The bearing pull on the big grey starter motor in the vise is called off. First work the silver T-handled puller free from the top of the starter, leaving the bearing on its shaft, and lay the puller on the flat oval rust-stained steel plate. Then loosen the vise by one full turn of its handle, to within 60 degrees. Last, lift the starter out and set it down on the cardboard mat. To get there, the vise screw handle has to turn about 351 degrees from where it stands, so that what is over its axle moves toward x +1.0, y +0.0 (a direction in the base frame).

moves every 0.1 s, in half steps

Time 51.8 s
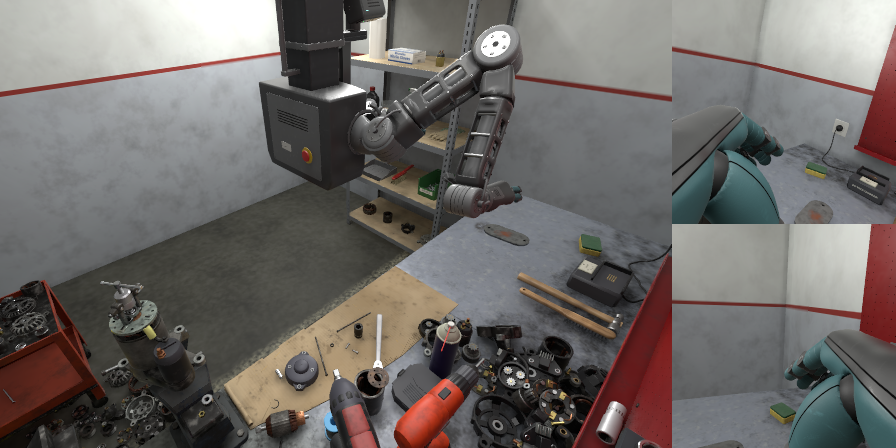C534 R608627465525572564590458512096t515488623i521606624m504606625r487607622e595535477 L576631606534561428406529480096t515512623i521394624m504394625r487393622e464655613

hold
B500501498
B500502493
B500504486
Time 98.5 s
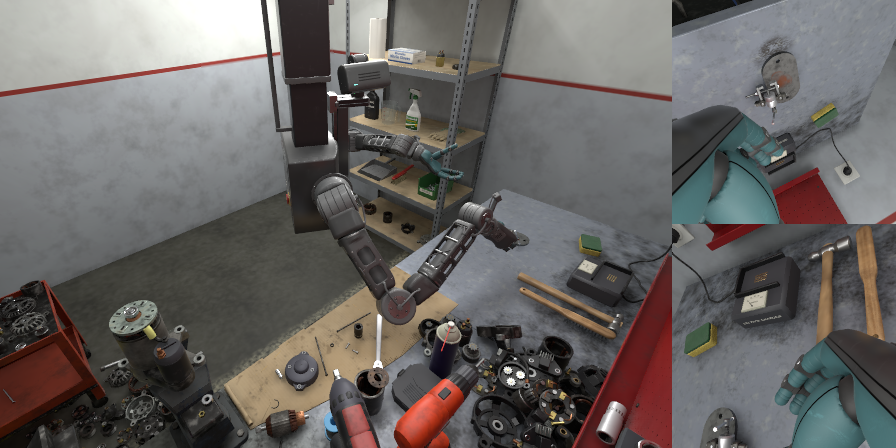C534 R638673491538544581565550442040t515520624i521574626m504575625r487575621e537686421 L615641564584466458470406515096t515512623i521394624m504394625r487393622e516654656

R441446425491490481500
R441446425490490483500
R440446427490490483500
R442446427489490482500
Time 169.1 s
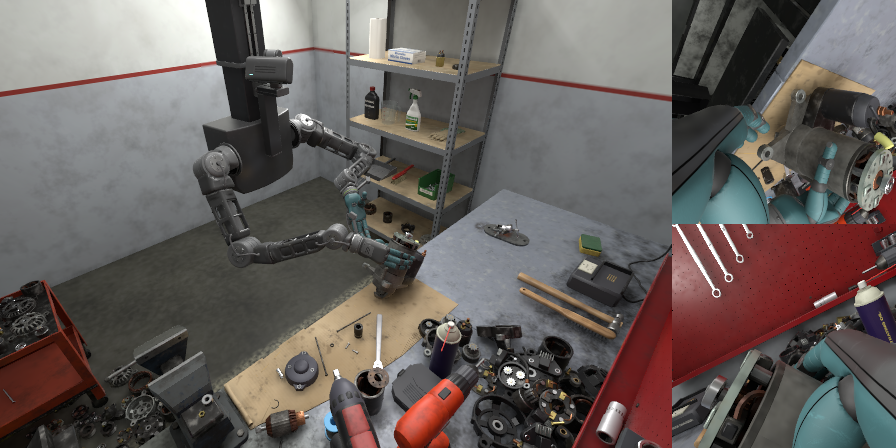C534 R550679472588539527536480409094t508489622i519602625m504595626r487596621e414696499 L525670511526471408493404528096t515536606i521370607m504370608r487369604e531669647

Rt506492497i501516491m500516497r500513498
Rt507493497i502512492m500510497r500511498
Rt504498499i501502498
Rt502501501i501496503r500502500
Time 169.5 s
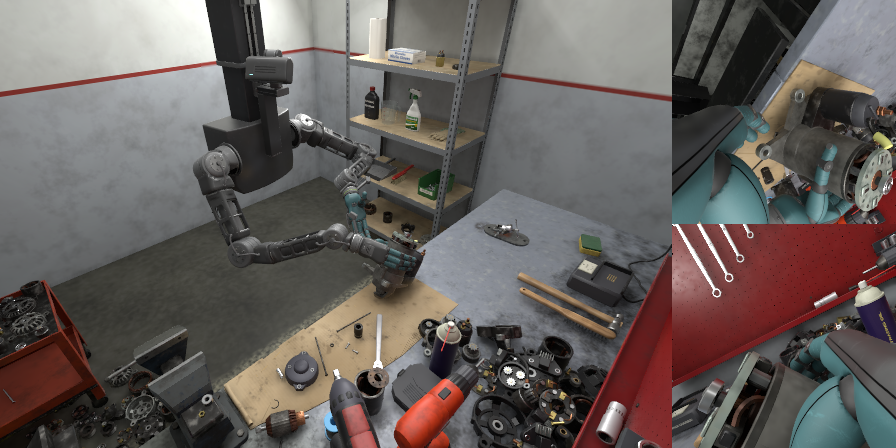C534 R550679472588539527536480409096t514481619i521615618m504610623r487611619e415696499 L525670511526471408493404528096t515536606i521370607m504370608r487369604e531669647

Ri500495504
hold
Rt500502500
hold
hold
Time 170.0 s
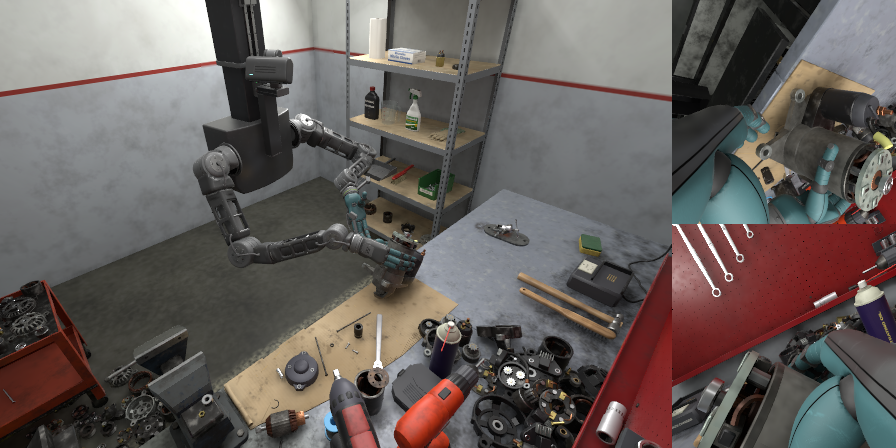C534 R550679472588539527536480409096t515484620i521611622m504611623r487612619e414696499 L525670511526471408493404528096t515536606i521370607m504370608r487369604e531669647

hold
hold
Rt500499500
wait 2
Rt500498499i500502499m500503499r500502498
Rt500491495i500514490m500511492r500509493
Rt501487492i500511491
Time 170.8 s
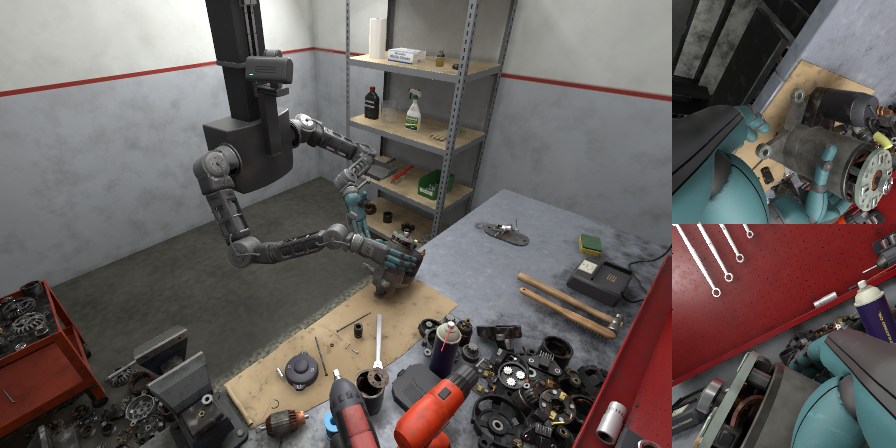C534 R550679472588539527536480409096t515477618i521618617m504617619r487617615e414696499 L525670511526471408493404528096t515536606i521370607m504370608r487369604e531669647

Ri500509493m500510493r500508494
Rt499495496r500506496
Rt499498498i500502499
Rm500501499
hold
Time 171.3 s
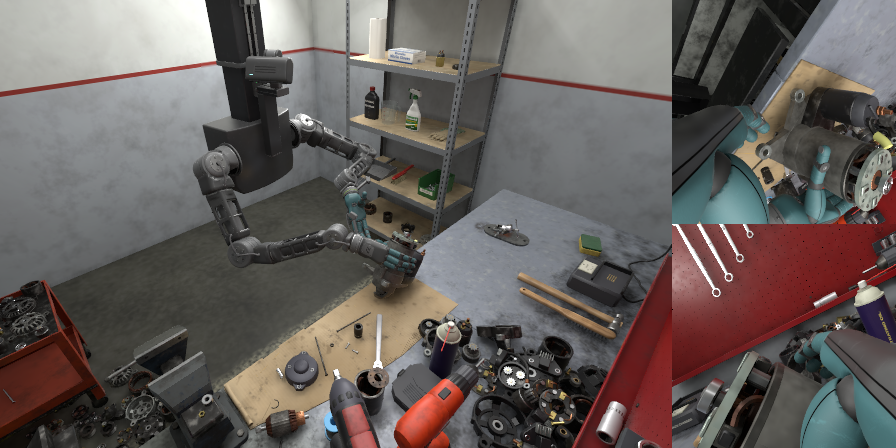C534 R550679472588539527536480409096t515469612i521624612m504624613r487625610e414696499 L525670511526471408493404528096t515536606i521370607m504370608r487369604e531669647

hold
R492498498
R481498494499500502500
R472494490
R469488491
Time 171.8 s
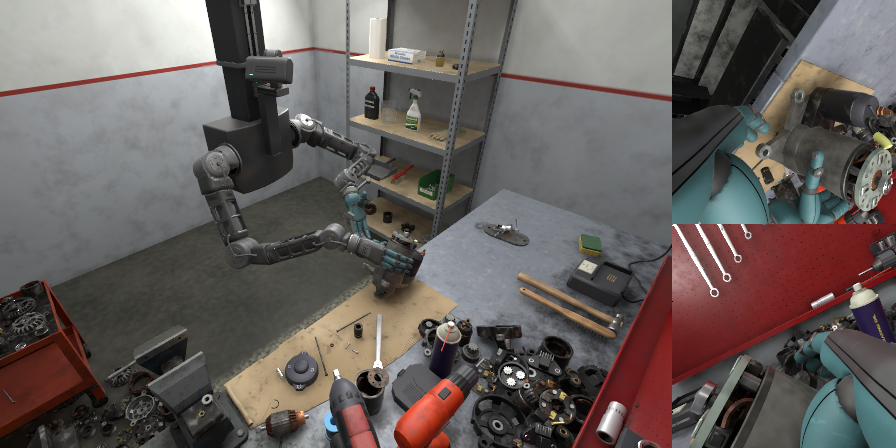C534 R547679471588540527537480409096t515469612i521624612m504624613r487625610e412697498 L525670511526471408493404528096t515536606i521370607m504370608r487369604e531669647

R463482489
R454474487
R445464482
R437460480
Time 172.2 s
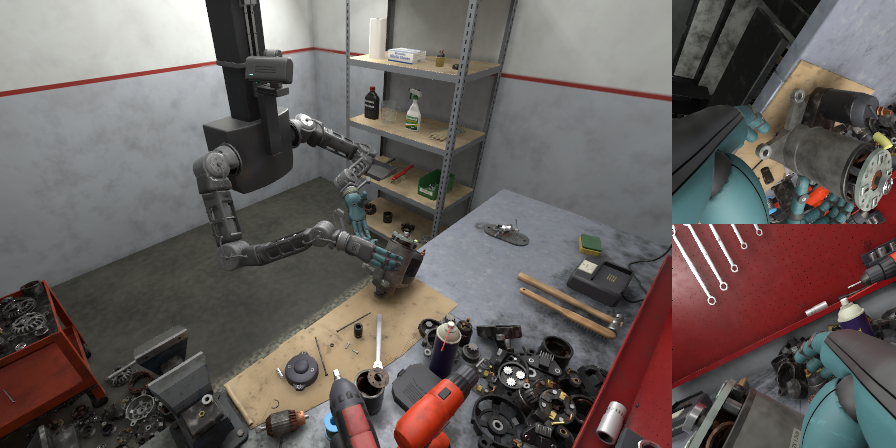C534 R538673468588540526536480409096t515469612i521624612m504624613r487625610e404697494 L525670511526471408493404528096t515536606i521370607m504370608r487369604e531669647

R431456478
R431454480e443484467
R452468486e460486474
R479484494
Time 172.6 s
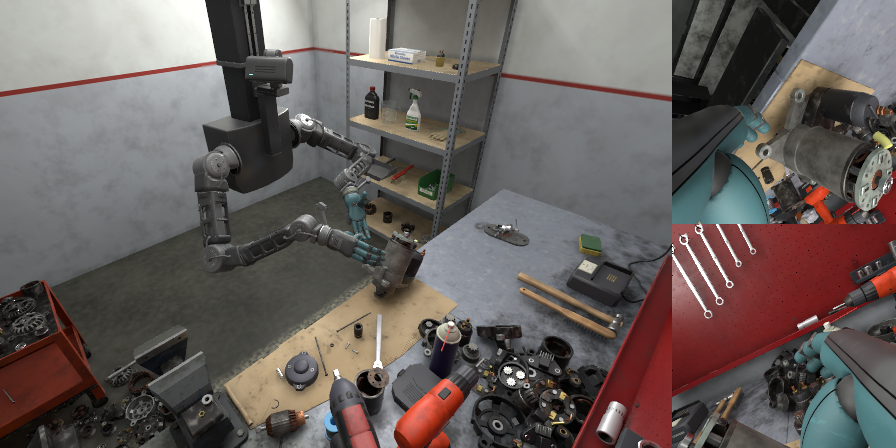C534 R525665465588540526536480409096t515469612i521624612m504624613r487625610e394694488 L525670511526471408493404528096t515536606i521370607m504370608r487369604e531669647

hold
hold
hold
hold
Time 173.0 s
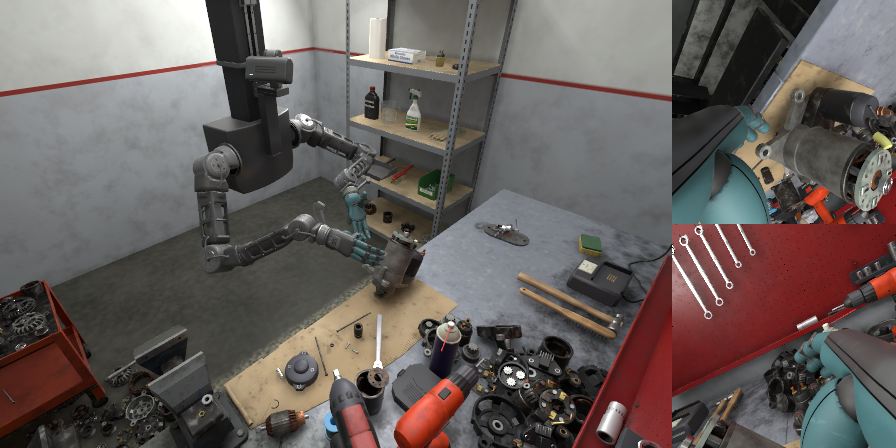C534 R524665464588540526537480409096t515469612i521624612m504624613r487625610e393694488 L525670511526471408493404528096t515536606i521370607m504370608r487369604e531669647

hold
hold
hold
hold
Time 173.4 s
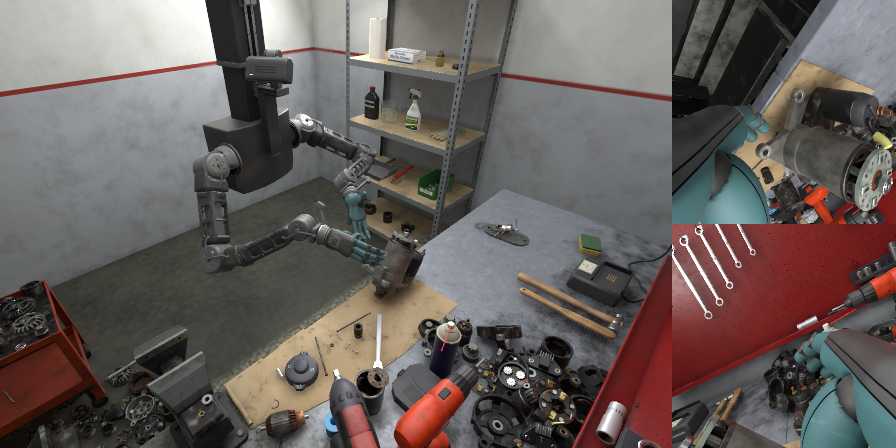C534 R524665464588540527537480409096t515469612i521624612m504624613r487625610e393694488 L525670511526471408493404528096t515536606i521370607m504370608r487369604e531669647

hold
hold
hold
hold
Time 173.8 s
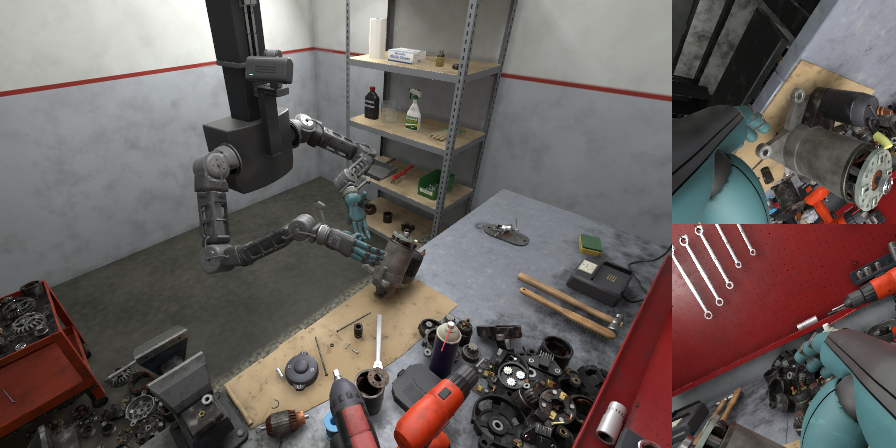C534 R524665464588540527537480409096t515469612i521624612m504624613r487625610e393694488 L525670511526471408493404528096t515536606i521370607m504370608r487369604e531669647

done
